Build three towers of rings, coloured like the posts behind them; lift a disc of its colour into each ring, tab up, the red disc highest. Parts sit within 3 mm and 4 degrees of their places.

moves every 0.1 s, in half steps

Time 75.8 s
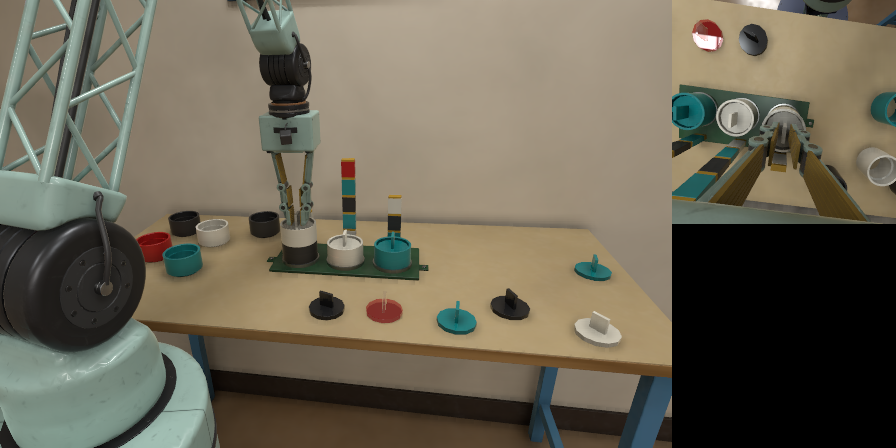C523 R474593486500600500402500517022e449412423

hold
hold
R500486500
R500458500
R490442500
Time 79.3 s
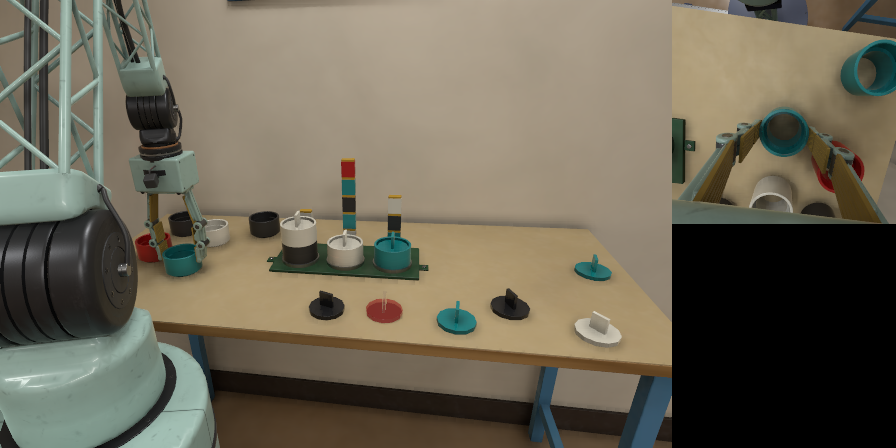C523 R402612481500600500402500518088e408418438

R500500500500500500490
R500500500500500500490
R500500500500500500490
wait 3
R500486500
R502470500
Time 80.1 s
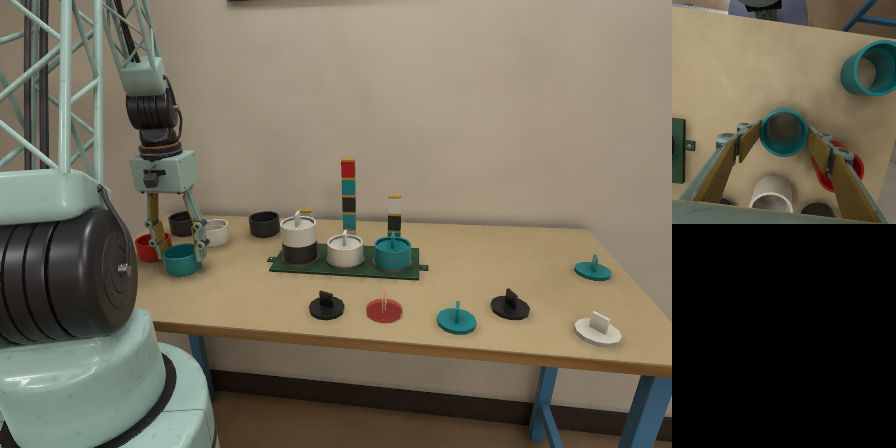C523 R402611481500600500402500518088e408417437

R518458499
R538454500
R563446500
R583442499
R595442499
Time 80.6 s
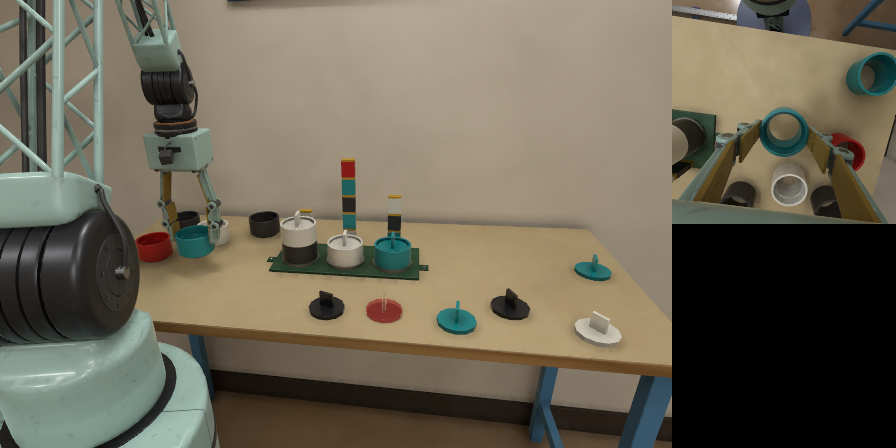C523 R414598480499600500402499517088e417409424

R597442500
R597444498
R599446496
R599446500
R601448500
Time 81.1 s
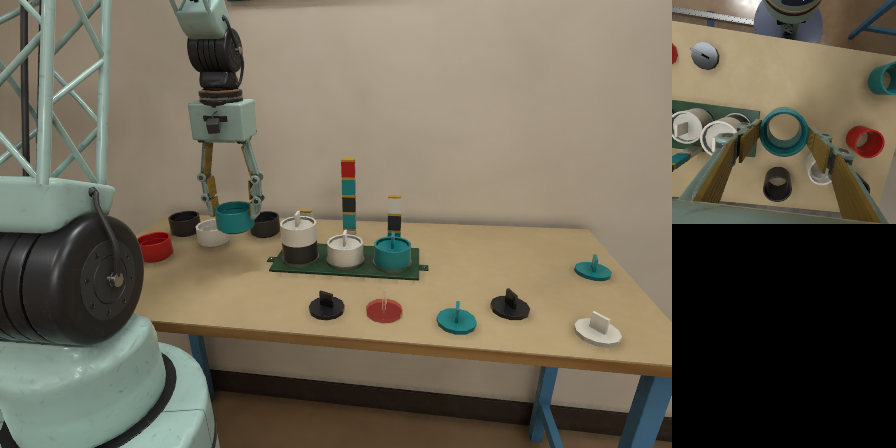C523 R440583480498600501402498518088e430403410

R603452499
R605456499
R605464499
R609472500
R612490504
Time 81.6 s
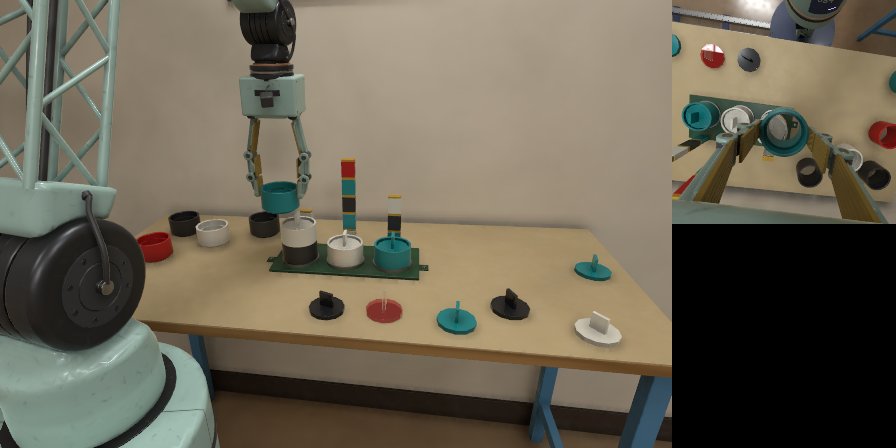C523 R469572480498600500402498518088e441402403

R612506504
R608526507
R603538508
R586550508
R568550505
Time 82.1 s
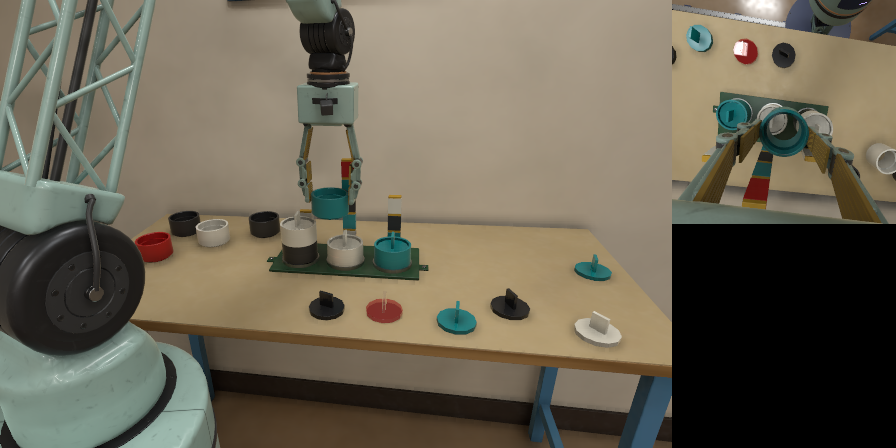C523 R496579481497600500402497518088e457408412

R543544503
R520532501
R506516501
hold
hold
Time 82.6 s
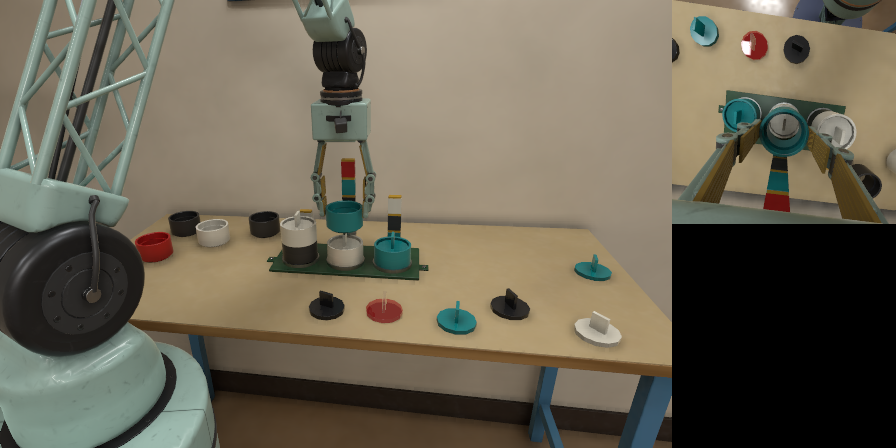C523 R502586482500600500402500518088e462412417

R500512500
R500526500
R500534500
R498528500
R500524500
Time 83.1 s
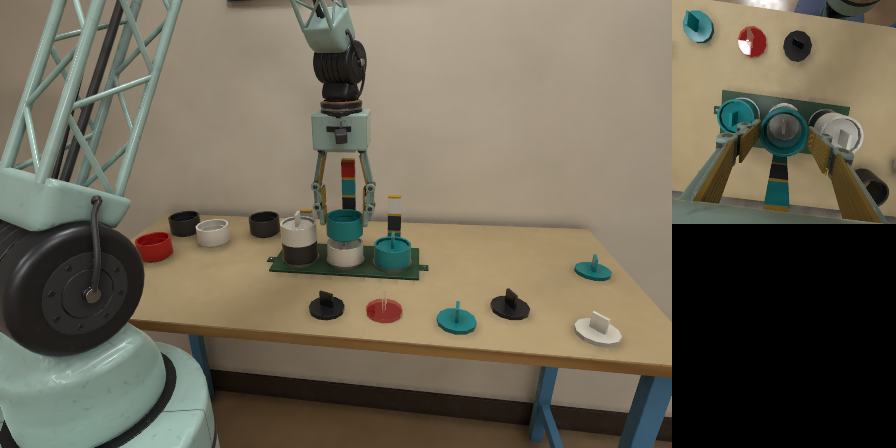C523 R502593482500600500402500518088e464415421

R500520500
R500516500
R500512500
R500510500
R500510500
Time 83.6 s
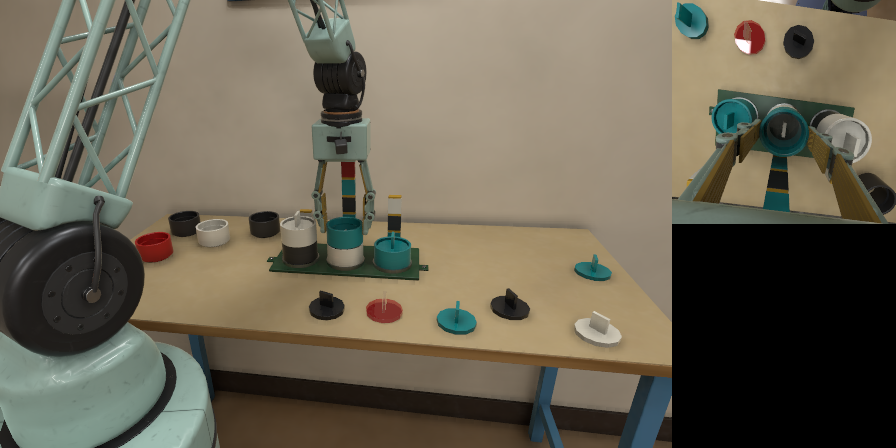C523 R502598482500600500402500518088e466417424

hold
hold
R500504500500500500510
R500504500500500500505
hold
hold
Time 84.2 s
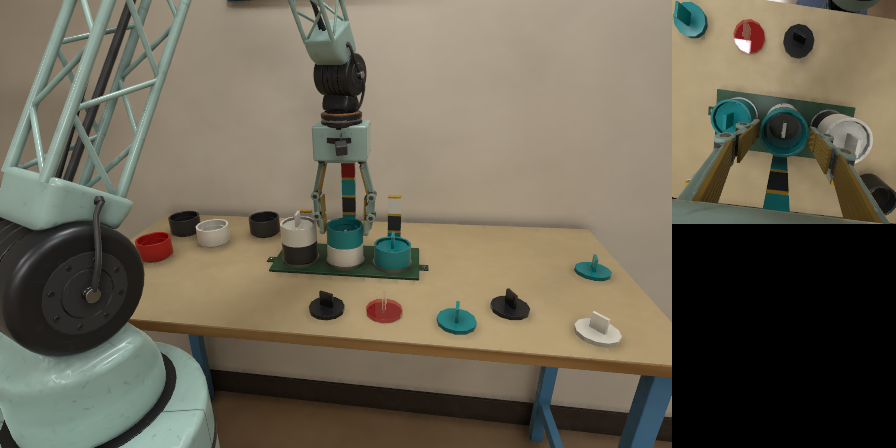C523 R502598482500600500402500518097e466417424

hold
hold
R500486500
R500458500
R505442493
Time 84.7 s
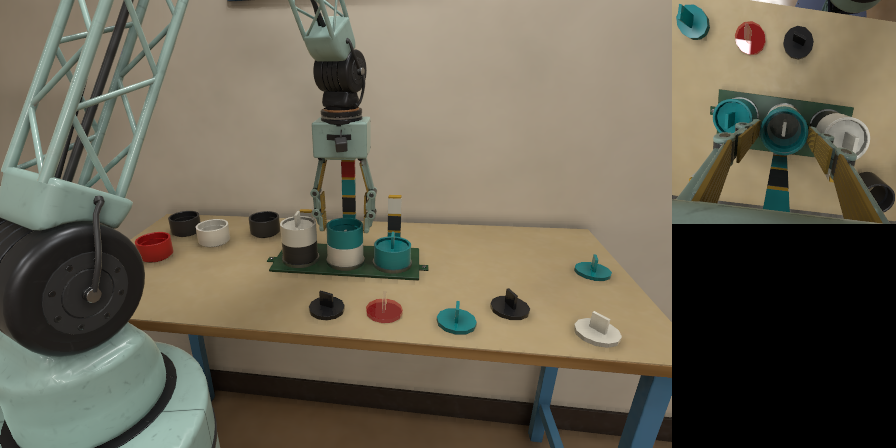C523 R502594482500600500402500518093e465415422

R515448481
R534466462
R553478439500504500500
R564492423500506500460
R568504418498504500460
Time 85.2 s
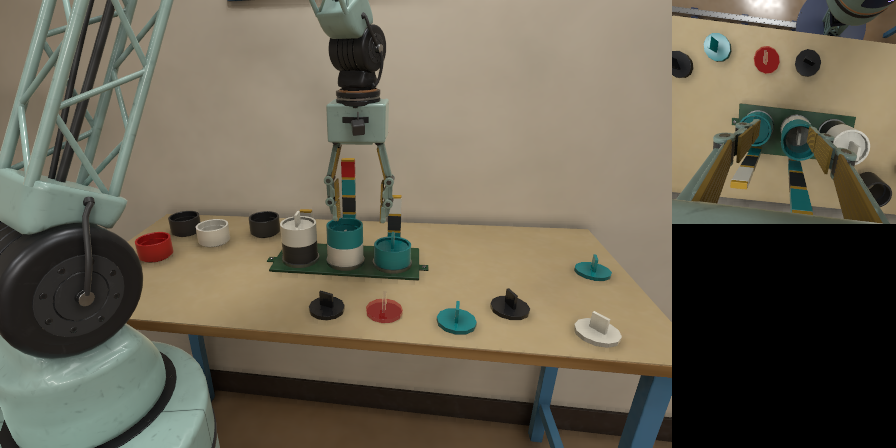C523 R513586469500600501402500520093e466410409

R568514418498504498460
R568520418498504498500
R570520418497504496460
R570520418495506497466
R567516416
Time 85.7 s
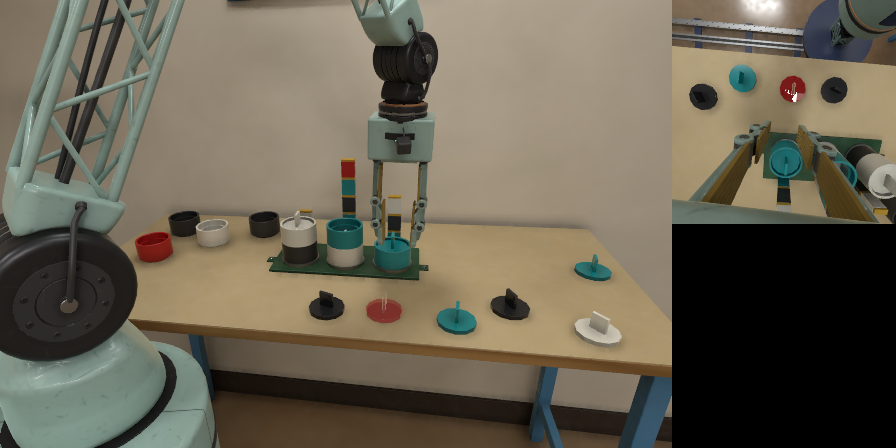C523 R531590447499600502403498524049e478411400

R569516416495504497500
R568520418495504497500
R568526420495506497500
R561532425
R553536437
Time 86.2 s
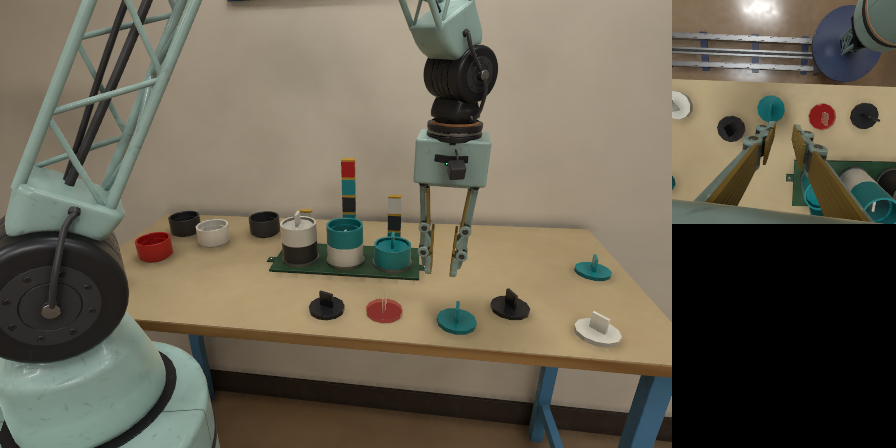C523 R549596426498600502404498528034e492414391

R537538455495502497500
R520532474
R508522489
hold
R500502500
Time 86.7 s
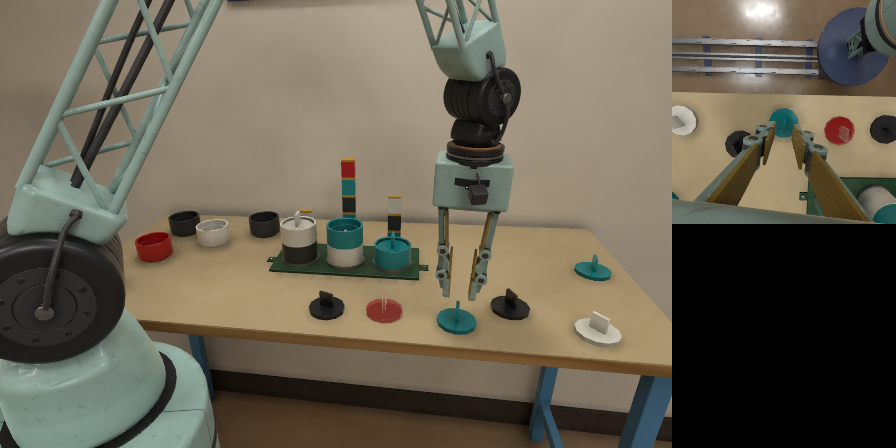C523 R555603419499600500404499529034e500418391

hold
R500502500500500498500
hold
hold
R500510500
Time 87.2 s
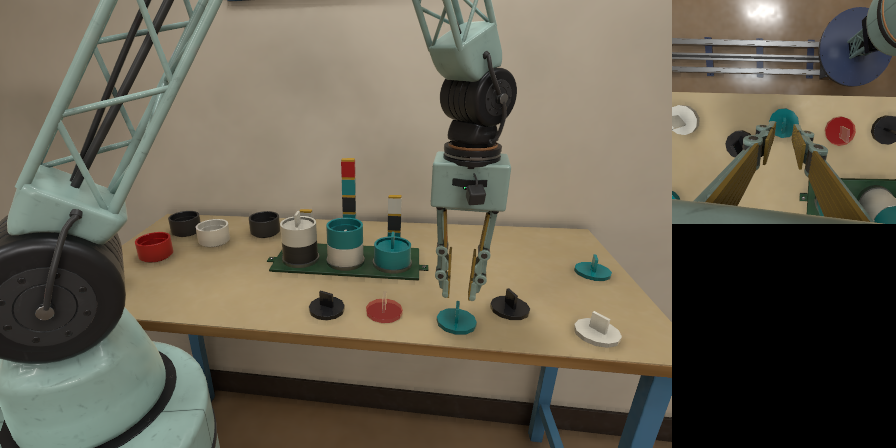C523 R554603419500600500404500528034e499418391

R500522500
R500534500
R500538500
R500538500
R500532500500500500466
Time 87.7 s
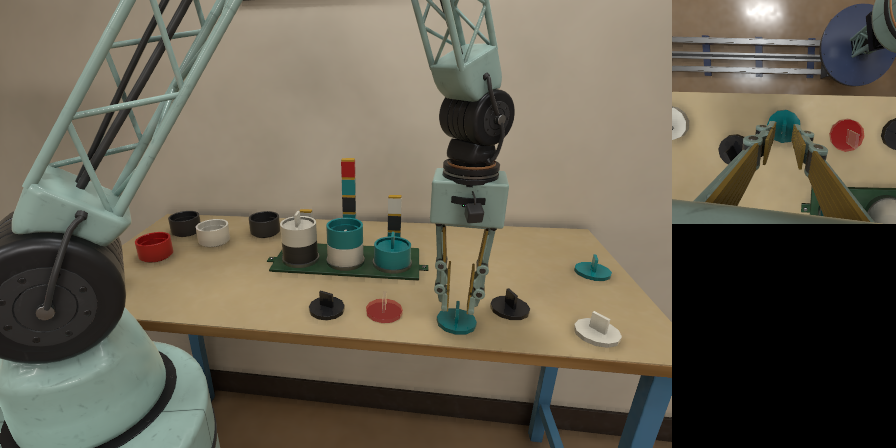C523 R554612419500600500404500528034e505423394

R500522500
R500512500
R500504500
R500502500
hold
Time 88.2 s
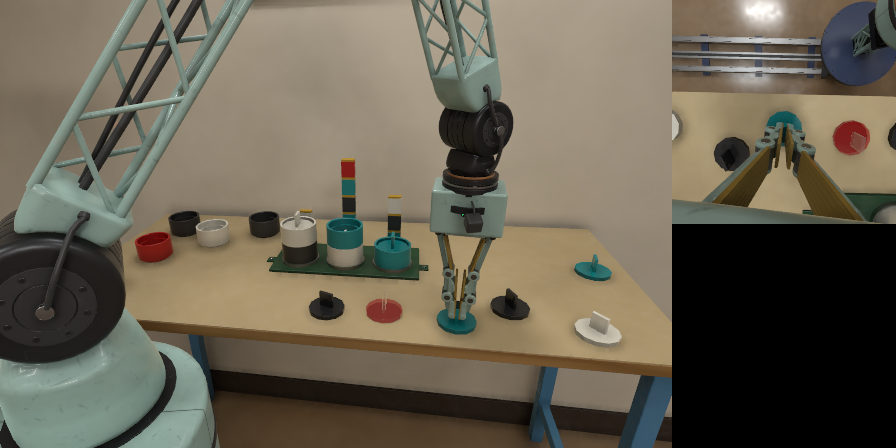C523 R555615419500600500404500528005e508425395

hold
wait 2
R500486500
R498470502
R488456514
R477450530
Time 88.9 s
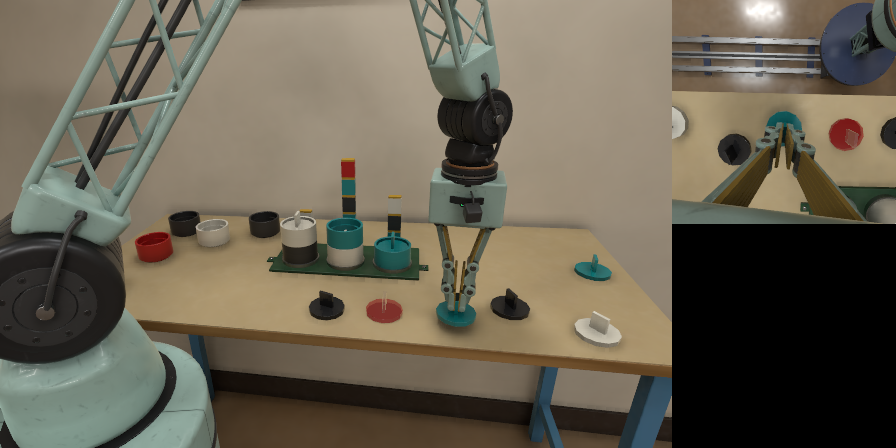C523 R554609420500600500404500529005e503421394

R458446551500498500500
R444446568500496500500
R435452575500494502500
R434458578
R434462580503496504500
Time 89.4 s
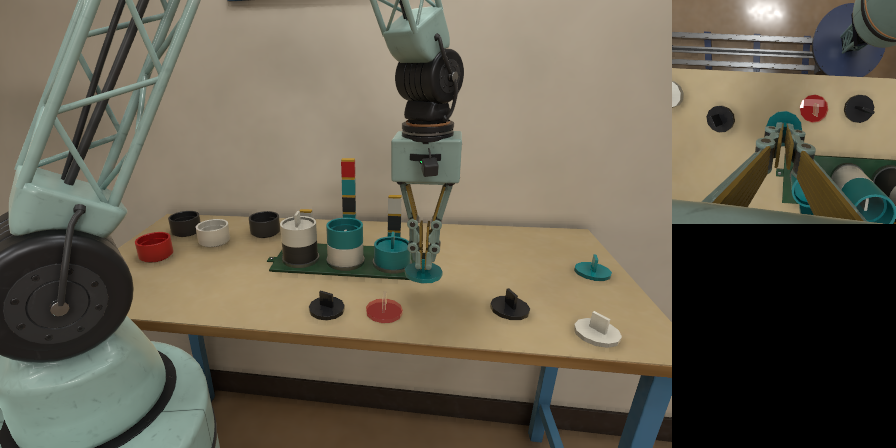C523 R539596438502600499403502526005e484413399

R434464580503494504500
R432462580
R434460580503496506500
R434458580503494506500
R434458580
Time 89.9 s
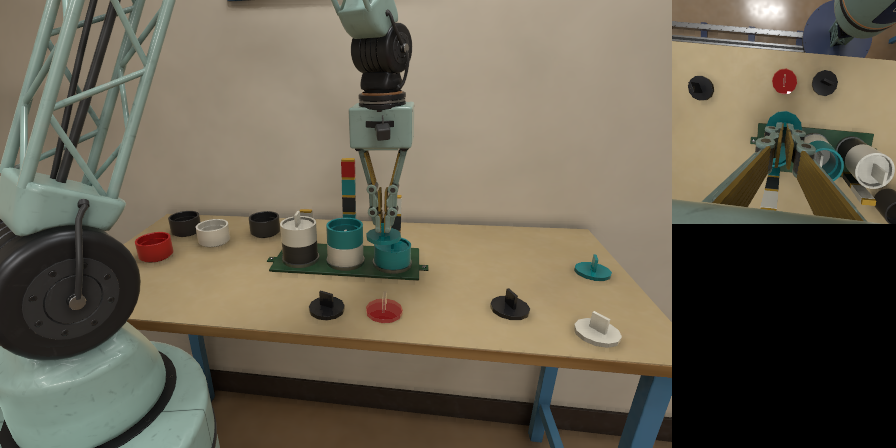C523 R521585459502600499402502521005e469409405

R432464582503496504500
R434474582503494504500
R439492575
R449510561
R466522540505498503500
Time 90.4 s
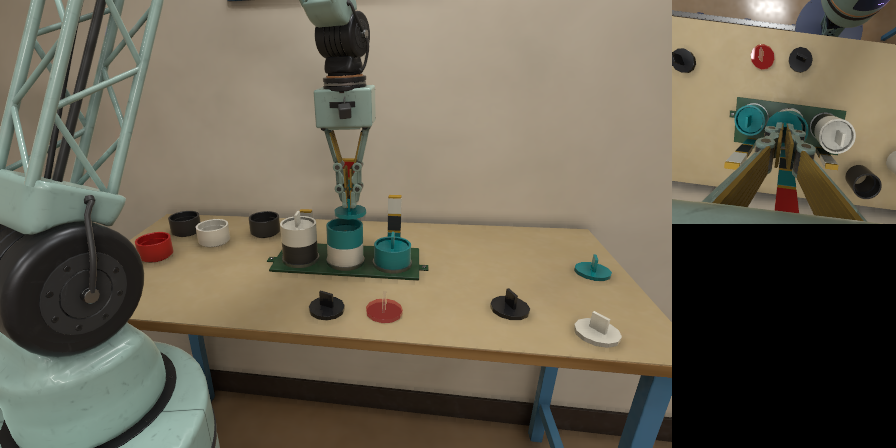C523 R504580479502600498402502518005e459409412

R483524521
R495516509
hold
R500500500500500502500
hold
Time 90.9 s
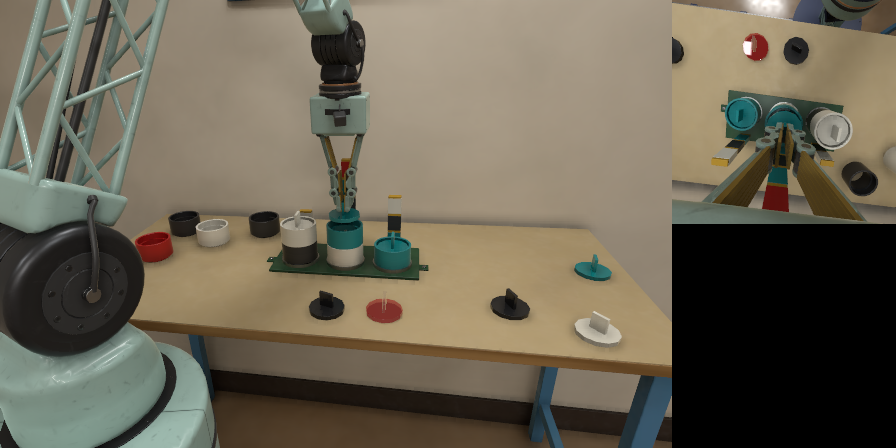C523 R502583482500600500402500517005e460411415

hold
R502508498
R501516496
R501518496
R499516496
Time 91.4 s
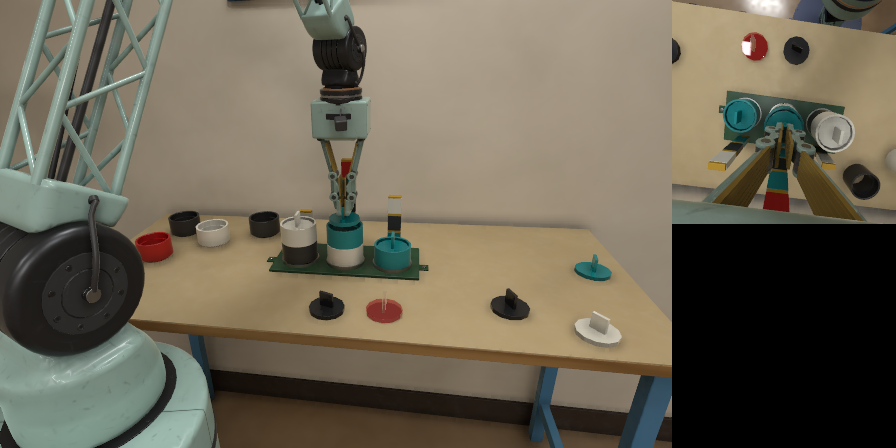C523 R502586481500600500402500517005e461412417

R500518498
R500518500
R500518500
R500518500
R500516500
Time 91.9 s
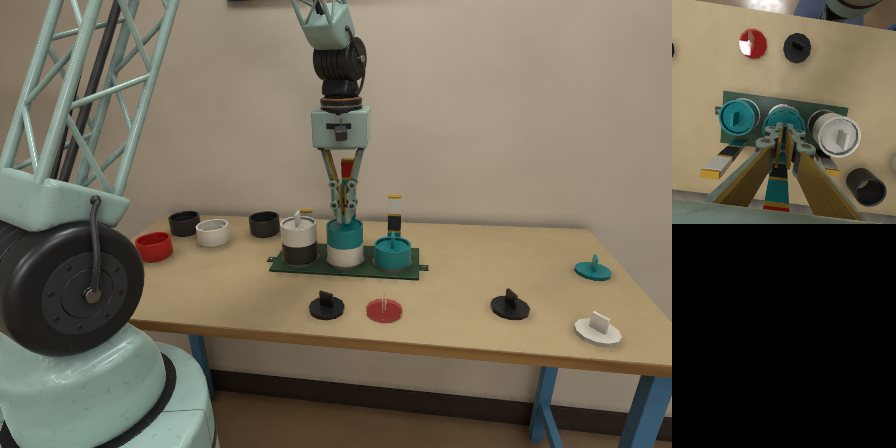C523 R502591481500600500402500517005e463414420

R500510500
R500506500
hold
hold
R500506500500500500516
hold
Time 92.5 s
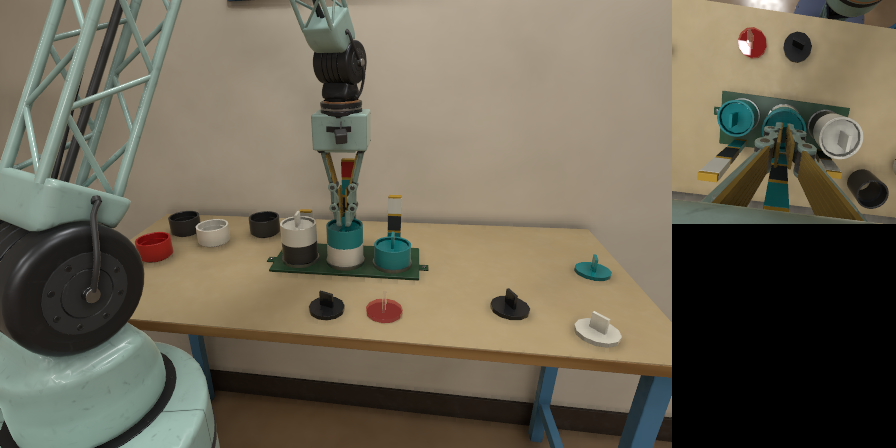C523 R502592481500600500402500517014e464414420

hold
hold
R500482500
R500456500
R492442503
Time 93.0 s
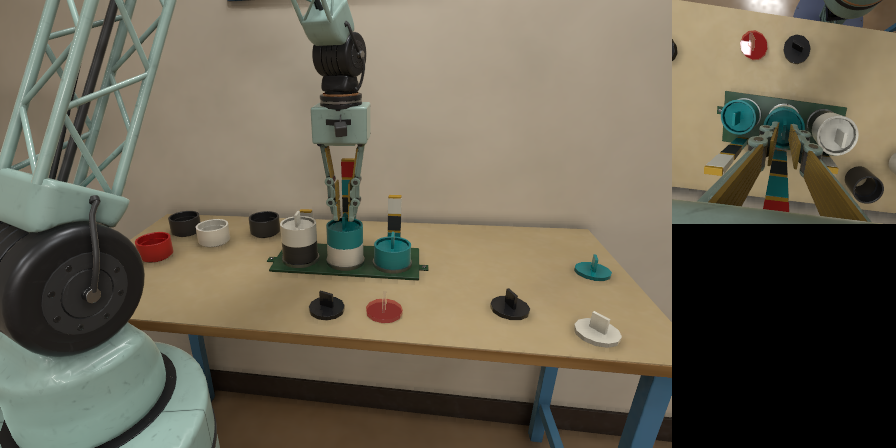C523 R502586481500600500402500518022e462412418

R478452512
R455468524
R431480538
R417492548500500500540
R411504553500500502540
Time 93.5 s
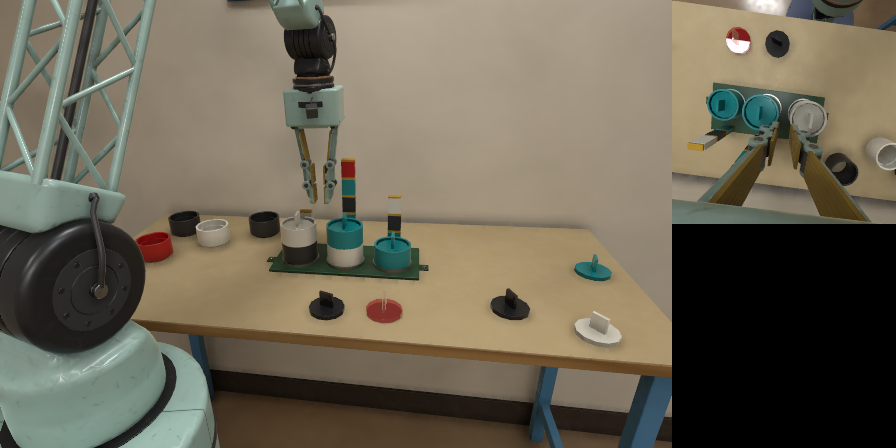C523 R486580490501600500402501518022e452409416

R412514557500500502540
R417522564500500502540
R422524571501500504540
R429522576503500504540
R432522578503498504540
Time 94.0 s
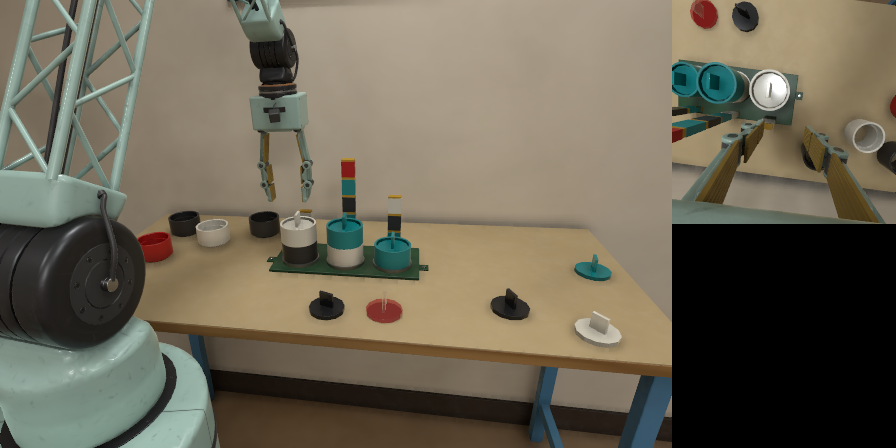C523 R465585509502600498402502518085e443414430

R432524580503498504532
R434528580505500503500
R435536575
R440540569
R451544559
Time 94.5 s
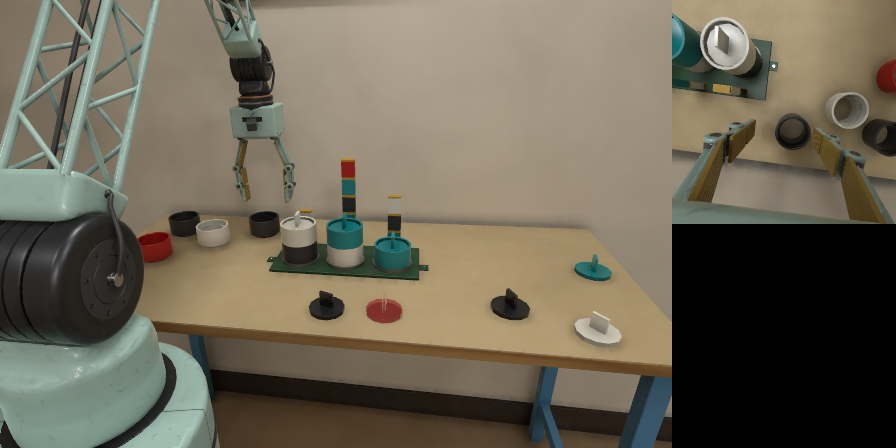C523 R448594529502600498402502517110e435424447

R466540540
R480534524
R492522511
hold
R502504500
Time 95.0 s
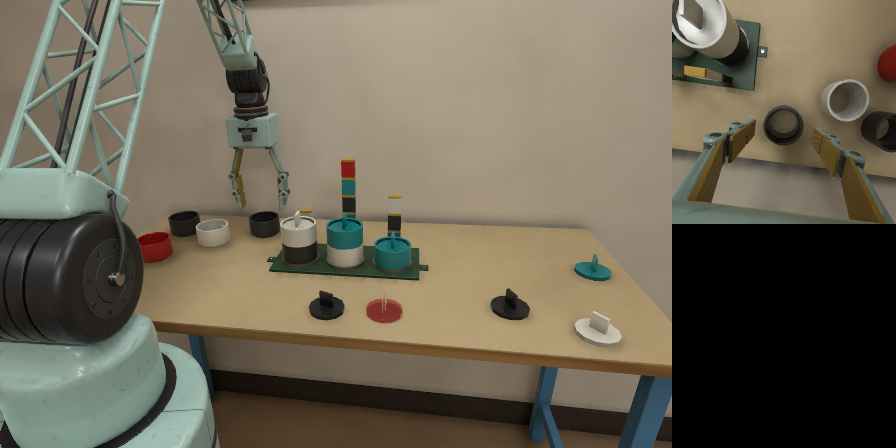C523 R444600533501600500402501517110e433429454

hold
hold
hold
R500510500
R500522500
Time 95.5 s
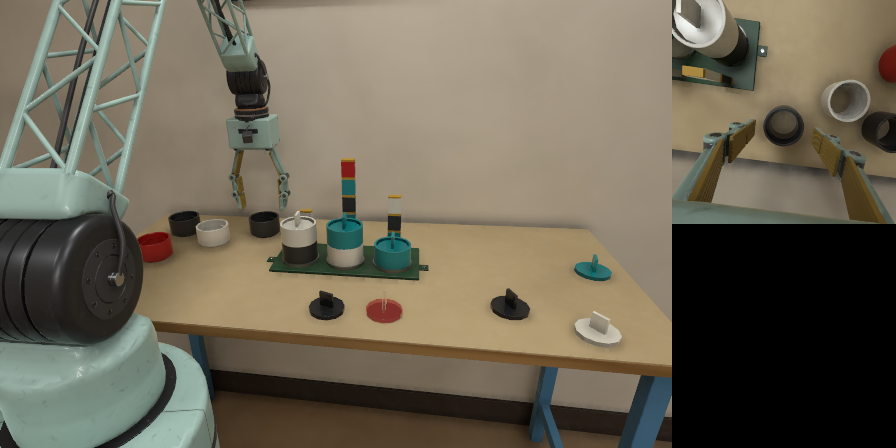C523 R444602533500600500402500517110e433429454

R500534500
R500538500
R500538500
R500532500500500500460
R500520500500500500460
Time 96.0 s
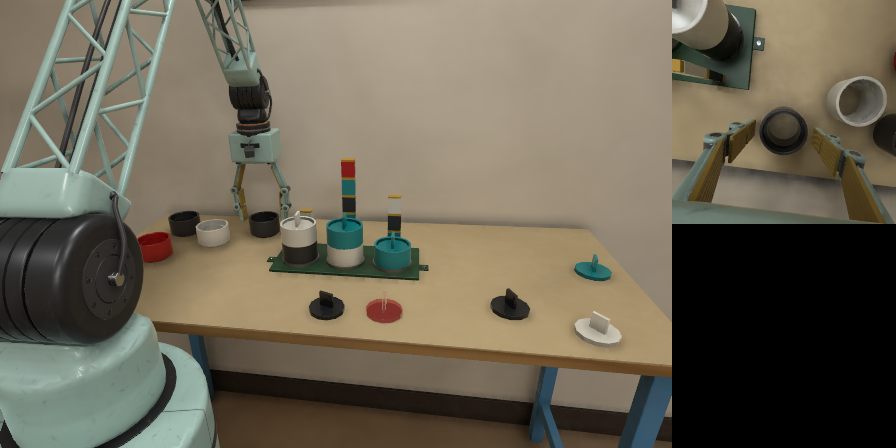C523 R444611533500600500402500517110e434434459

R500512500500500500460
hold
R500502500500500500460
R500500500500500500460
R500500500500500500490
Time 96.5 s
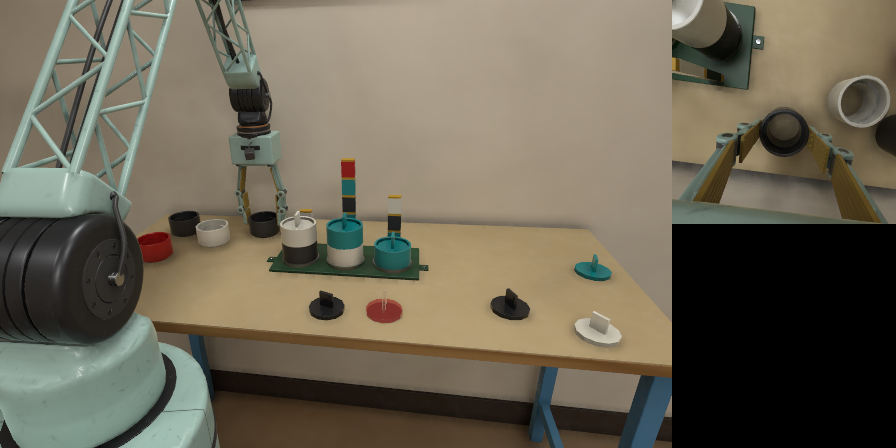C523 R444612533500600500402501517088e434435460

R500500500502500500490
R500500500500500500490
hold
hold
R500486500
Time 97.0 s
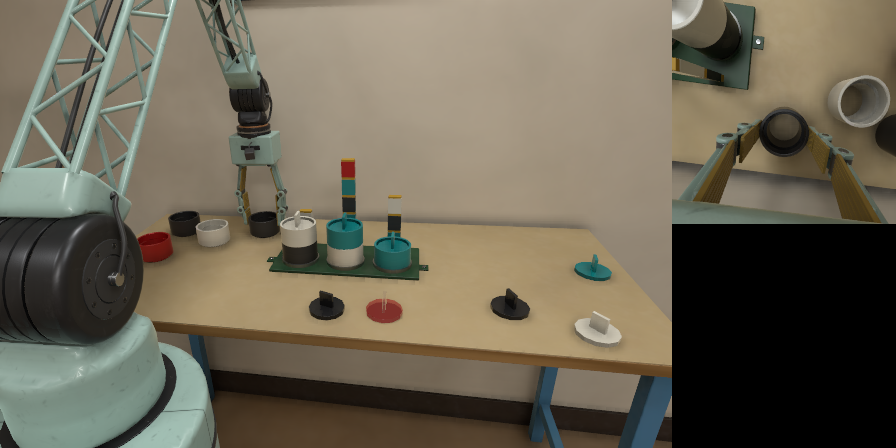C523 R444612533500600499402501517088e434435460

R502468498
R509448490
R517436481
R531426465
R543420452
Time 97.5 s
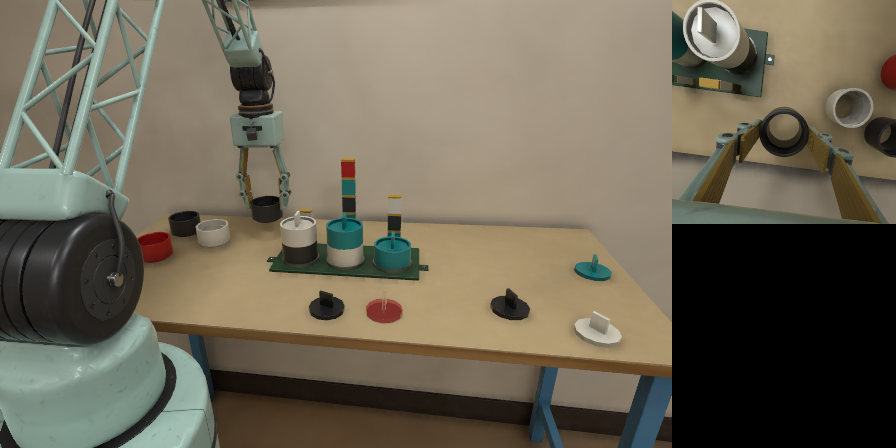C523 R449596527500600501402500517088e435426450

R551420443
R555426438498500500500
R559432438
R562436435
R566446431
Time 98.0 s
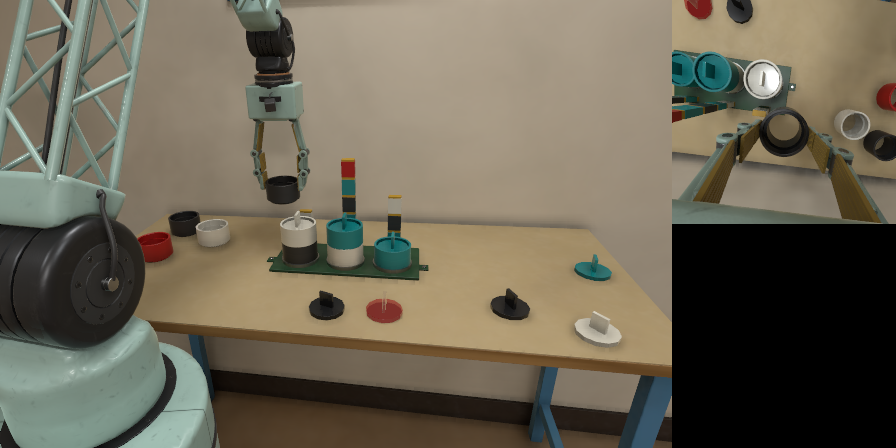C523 R465577510499600502401499517088e441413428

R569456426
R575474427
R581488426
R586500431
R589498435
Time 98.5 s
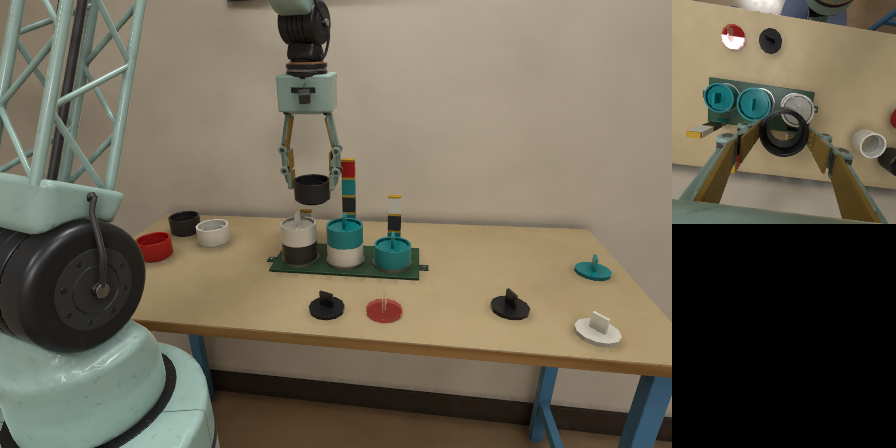C523 R486573491499600502401498517088e449407413

R594494444
R599490451
R603496461
R604508467
R603526475
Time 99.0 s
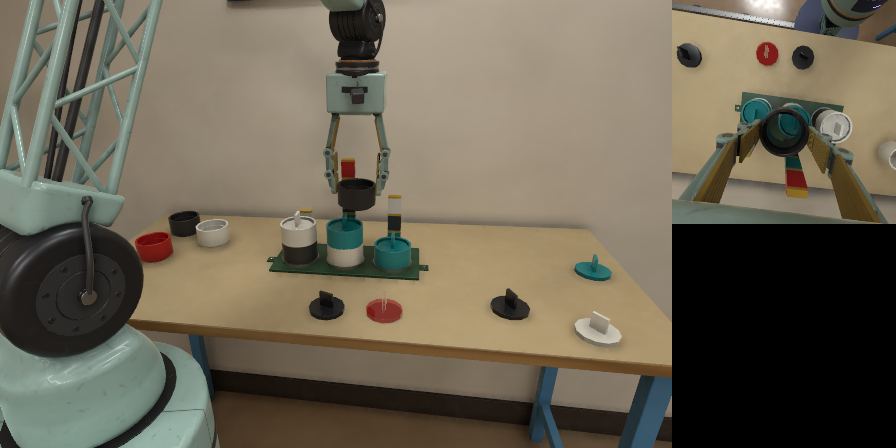C523 R513573479498600501401498517088e461408408

R600540482
R585550488
R565550491
R540544496
R518534499
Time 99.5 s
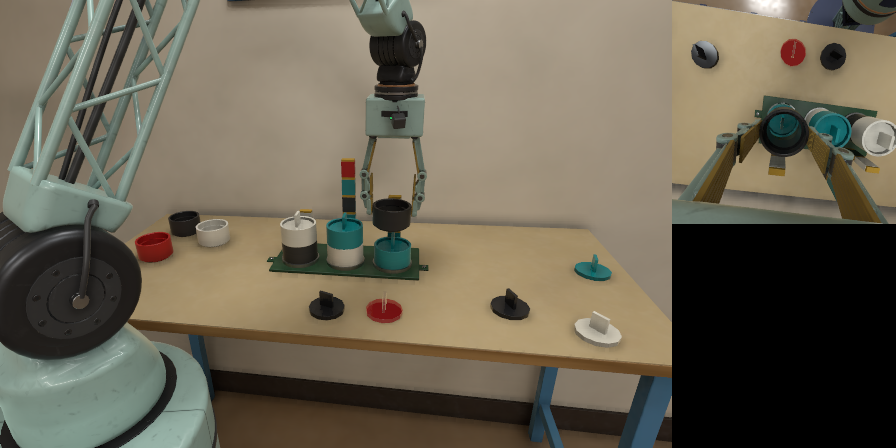C523 R530585477499600500402499517088e476416414

R506516499
R502504500
hold
hold
hold
hold
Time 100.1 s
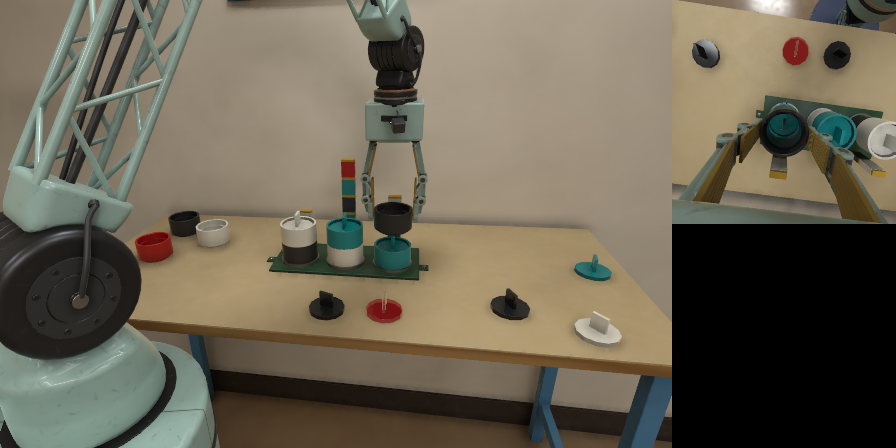C523 R530587477500600500401500517088e477416415

R500512500
R500524500
R500532500
R500528500
R500524500
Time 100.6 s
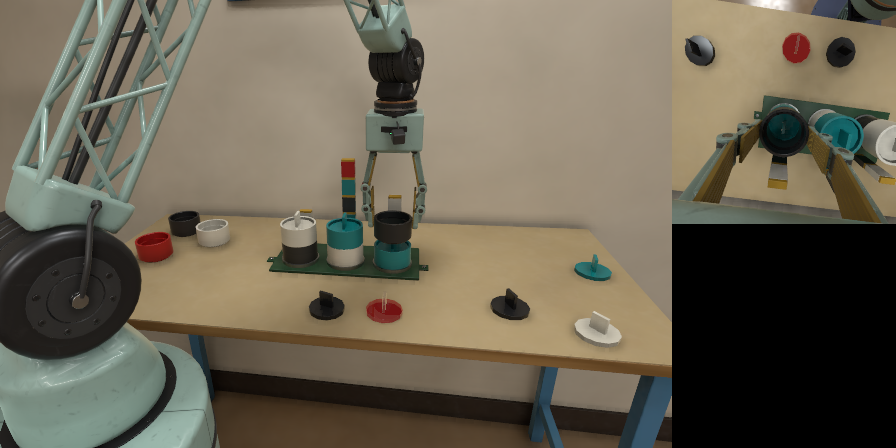C523 R530593477500600500402500517088e479419419

R500520500
R500516500
R500514500
R500510498
R500508498
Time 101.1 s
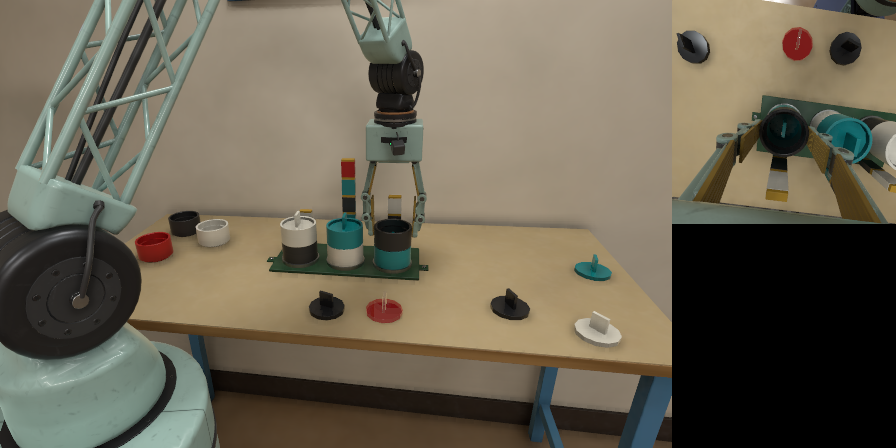C523 R530598477500600500402500517088e482421421

R500504500
hold
hold
R500506500500500500510
R500506500500500500506
